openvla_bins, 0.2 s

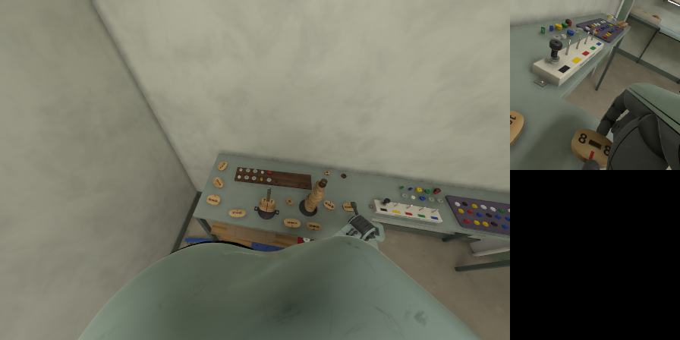R 528 296 846, 3 39 92, 99 9 -8, 22, tips 22 28 129, 22 84 130, 8 54 77, -14 51 68. Base. Head -40 54. Camera 886, 0 -59 -81

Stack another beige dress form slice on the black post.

97 115 112 128 115 111 40 128 128 128 128 128 128 128 128 129 128 128 129 128 128 128 128 128
